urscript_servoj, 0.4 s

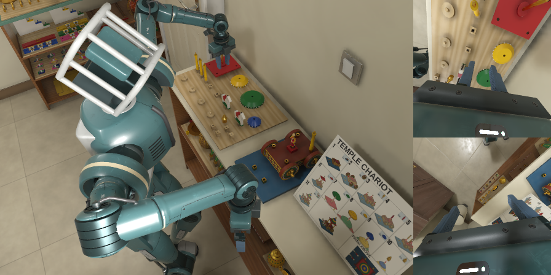R joints -22 135 28 113 -52 74 -143, 392 -277 345, 0 0 -100, 0 100 0, 110. L joints 52 110 -74 97 100 -69 -63, 257 606 166, 0 -1 -100, 77 63 0, 34. Torso joints 445. Base. Camera 432 -731 1238, -14 64 -76, 99 11 -9
servoj([-0.3825, 2.3555, 0.4938, 1.9703, -0.9004, 1.2959, -2.4903]) # right
rq_move(0) # right
servoj([0.9133, 1.9132, -1.2875, 1.6958, 1.7522, -1.2063, -1.1038]) # left
rq_move(176) # left
set_torso([0.445])
set_base([0.000, 0.000, 0.0000])

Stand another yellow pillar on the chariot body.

servoj([-0.3840, 2.3565, 0.4940, 1.9694, -0.9006, 1.2955, -2.4904]) # right
servoj([0.9182, 2.0494, -1.4835, 1.6252, 1.8703, -1.0700, -1.2378]) # left
set_base([0.000, 0.000, -0.0001])
